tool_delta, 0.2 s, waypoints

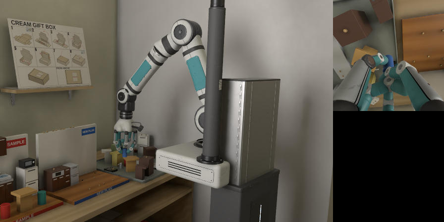R -181 407 1561, -2 100 0, -100 -2 9, 17, tips 0 -15 148, -13 4 121, 9 14 148, -11 13 149, 20 7 93. Base. Camera 534, 0 14 99, 100 -3 0

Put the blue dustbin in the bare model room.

R559572534497501469485t500513492i498501497m490490493r510490493l500500501 B500500500
